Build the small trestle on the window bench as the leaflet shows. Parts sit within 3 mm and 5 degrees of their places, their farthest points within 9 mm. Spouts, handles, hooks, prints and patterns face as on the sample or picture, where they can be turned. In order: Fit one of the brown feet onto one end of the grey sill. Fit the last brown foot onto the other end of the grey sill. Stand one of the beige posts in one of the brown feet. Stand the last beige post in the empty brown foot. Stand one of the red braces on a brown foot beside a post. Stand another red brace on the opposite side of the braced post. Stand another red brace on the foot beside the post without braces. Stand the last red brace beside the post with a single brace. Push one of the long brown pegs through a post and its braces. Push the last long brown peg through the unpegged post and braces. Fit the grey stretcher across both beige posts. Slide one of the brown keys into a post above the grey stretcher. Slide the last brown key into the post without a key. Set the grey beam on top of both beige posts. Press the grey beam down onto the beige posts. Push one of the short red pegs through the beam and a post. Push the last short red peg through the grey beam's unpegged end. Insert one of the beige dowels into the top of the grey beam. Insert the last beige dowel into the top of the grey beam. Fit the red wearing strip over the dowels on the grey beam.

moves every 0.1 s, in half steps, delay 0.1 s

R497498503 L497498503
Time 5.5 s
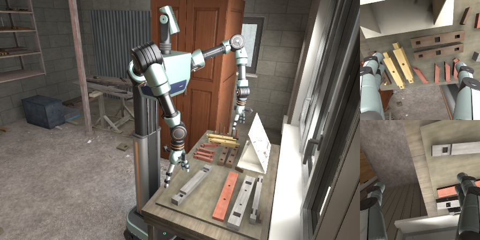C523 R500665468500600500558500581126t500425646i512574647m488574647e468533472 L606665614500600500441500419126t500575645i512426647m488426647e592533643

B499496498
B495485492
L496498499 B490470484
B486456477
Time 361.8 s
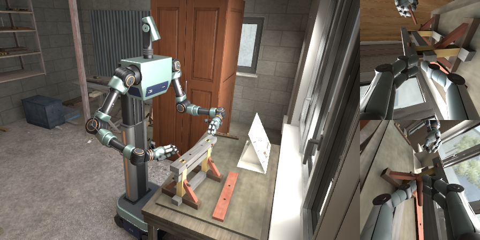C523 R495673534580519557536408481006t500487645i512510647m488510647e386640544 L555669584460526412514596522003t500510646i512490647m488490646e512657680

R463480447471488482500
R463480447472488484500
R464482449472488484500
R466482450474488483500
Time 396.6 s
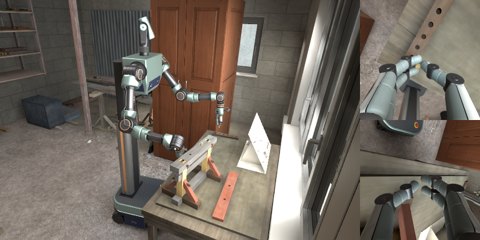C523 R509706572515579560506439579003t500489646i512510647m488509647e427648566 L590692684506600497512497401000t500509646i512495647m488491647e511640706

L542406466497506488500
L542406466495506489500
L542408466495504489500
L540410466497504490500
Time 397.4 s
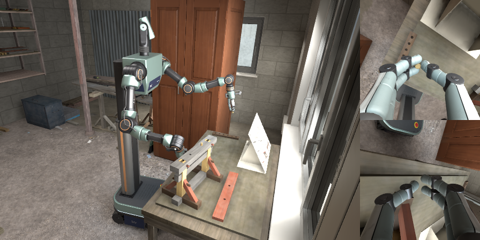C523 R509706572515579560506439579003t500489646i512510647m488509647e427648566 L609654668522597491504490401000t500509645i512495646m488491647e525621697

L509474493498502496500
hold
hold
hold
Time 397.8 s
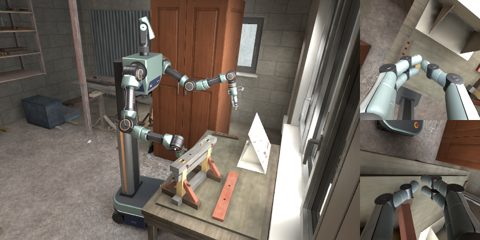C523 R509706572515579560506439579003t500489646i512510647m488509647e427648566 L611649667524597490503489401000t500509645i512495646m488491647e525619696

L498498502
hold
B500496494
B499490482
B499483469
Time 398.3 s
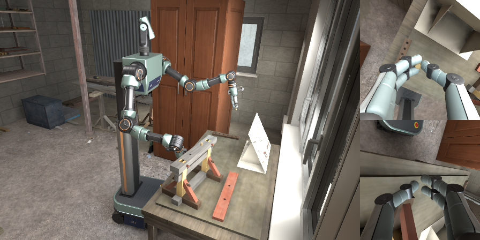C523 R507706569516579559508439579003t500489646i512510647m488509647e424648564 L611650662524597489501489401000t500509645i512495646m488491647e526619692

L495496494502500500500 B498477457
B497471446
B496466437
B496463431
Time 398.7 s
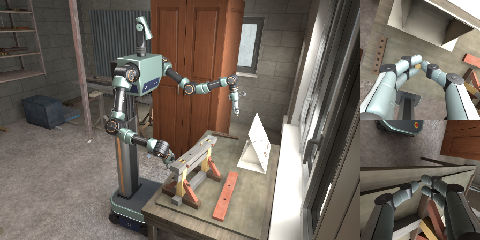C523 R485706546525579556521439577003t500489646i512510647m488509647e402648555 L603650621522597486485489402000t500509645i512495646m488491647e523619666

B496461427
B495460424
B495460424
B495461425
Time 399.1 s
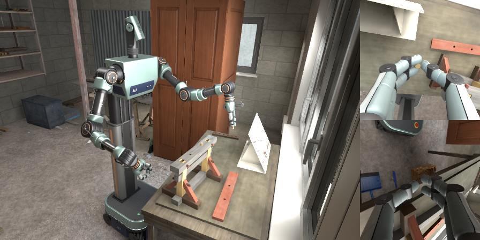C523 R449706520537579549537439570003t500489646i512510647m488509647e370648547 L580650567518597482463490408000t500509645i512495646m488491647e513619628

B496464431
B496467438
B497470445
B498477456
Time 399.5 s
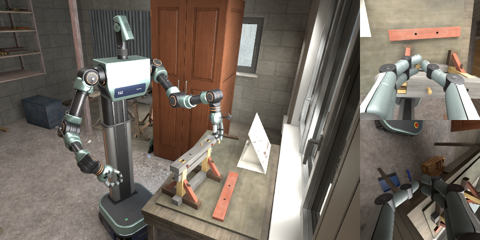C523 R414706506546579541550439561003t500489646i512510647m488509647e342648547 L551649526515597479447490416000t500509645i512495646m488491647e498619599

B499483467
B499490480
L504498507498500501500
L504498507
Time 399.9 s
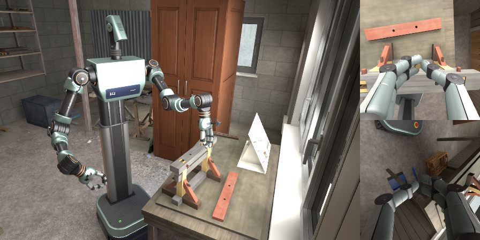C523 R401706502549579538554439558003t500489646i512510647m488509647e332649549 L539649513513597478441490420000t500509645i512495646m488491647e491619590

hold
hold
hold
hold
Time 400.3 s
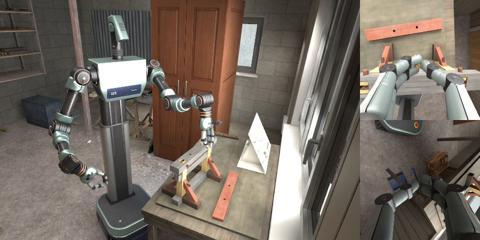C523 R402706503548579538554439558003t500489646i512510647m488509647e333648548 L541649514513597478441489420000t500509645i512495646m488491647e491619590

hold
hold
hold
L495498503500494504500
